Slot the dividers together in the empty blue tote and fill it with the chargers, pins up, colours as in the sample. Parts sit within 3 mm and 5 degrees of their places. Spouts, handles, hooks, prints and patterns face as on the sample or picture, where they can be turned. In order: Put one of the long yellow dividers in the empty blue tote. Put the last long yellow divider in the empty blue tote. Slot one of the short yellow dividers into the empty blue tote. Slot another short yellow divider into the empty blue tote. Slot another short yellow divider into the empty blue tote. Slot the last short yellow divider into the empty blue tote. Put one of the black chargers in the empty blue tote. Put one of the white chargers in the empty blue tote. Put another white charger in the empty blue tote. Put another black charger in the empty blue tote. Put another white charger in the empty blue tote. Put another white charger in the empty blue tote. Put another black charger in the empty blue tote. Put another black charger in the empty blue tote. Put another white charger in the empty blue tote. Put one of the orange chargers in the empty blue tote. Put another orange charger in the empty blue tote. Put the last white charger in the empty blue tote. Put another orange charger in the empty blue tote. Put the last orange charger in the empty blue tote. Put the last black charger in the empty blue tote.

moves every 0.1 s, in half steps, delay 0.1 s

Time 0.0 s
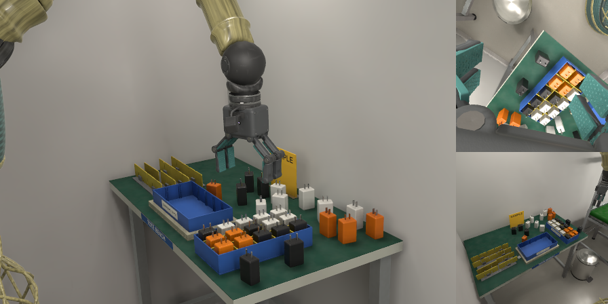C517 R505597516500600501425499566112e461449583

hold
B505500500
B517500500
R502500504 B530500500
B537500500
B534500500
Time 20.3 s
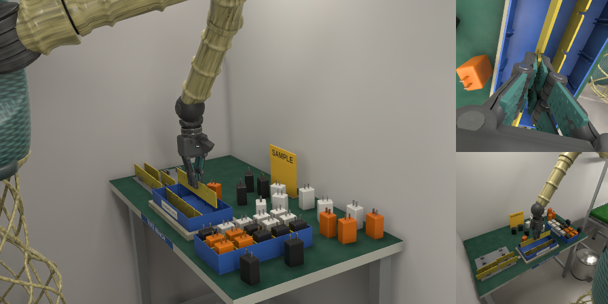C517 R467643638499600500412499453002e502491573

R498524499
R498530499502500501500e505528503
R499538502e505534507
R500542500e502534517
R500536500e501528514
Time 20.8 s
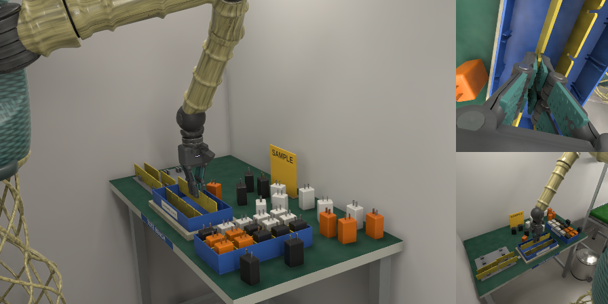C517 R467652639499600501412499453002e503497576

R497526501e500520512
R497514501e501512505
Re501506498
hold
hold
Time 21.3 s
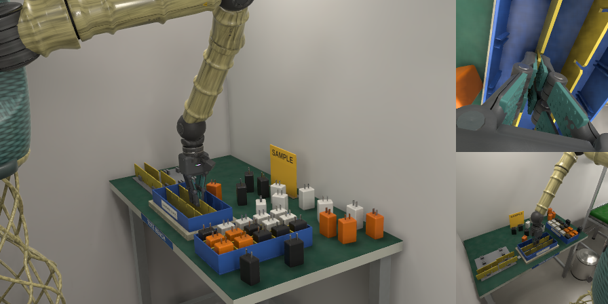C517 R467657639499600500412500453002e503502579

R500502500500500500510
R500502500500500500507
R500500500
hold
R498494499
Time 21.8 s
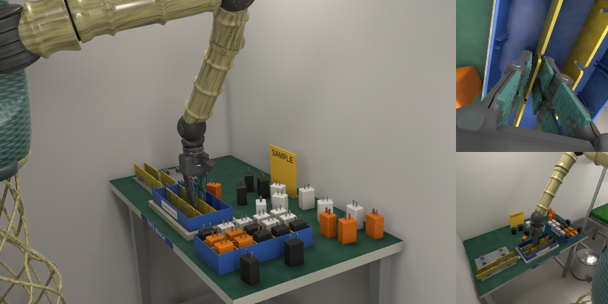C517 R467658639499600500412499453013e503502578

R497490501
R499472502
R498454503
R485454519e495470501
R466464540500500500515e489484528
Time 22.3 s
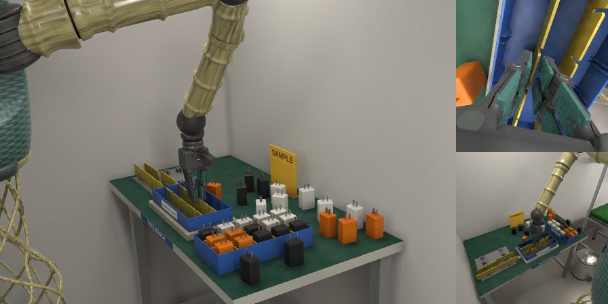C517 R467652639499600501412500453013e502497577

R447480564e480496560
R433492581e471506583
R426496589e465510593
R425496591e461512593
R426498589e458516589
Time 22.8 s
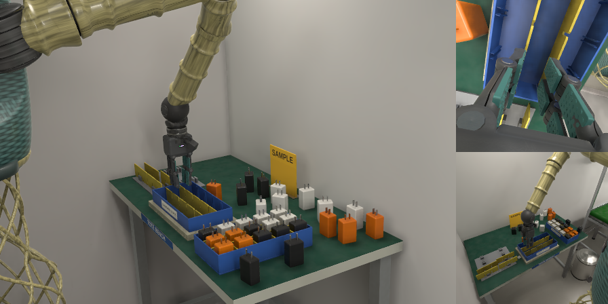C517 R452646657499600500412499453028e496496594

R427500587e457518584
R436504581e460522574
R442508570e464524563
R457508551
R473510531
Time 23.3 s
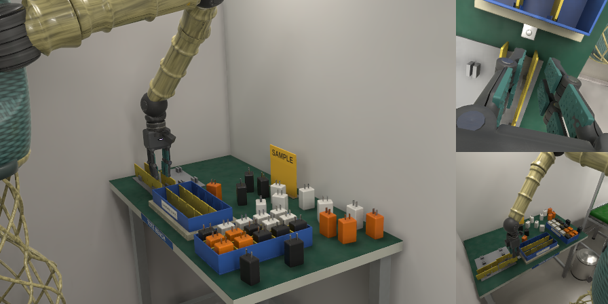C517 R434647680499600500412499453028e485501616

R489506515
hold
R500500500
hold
hold
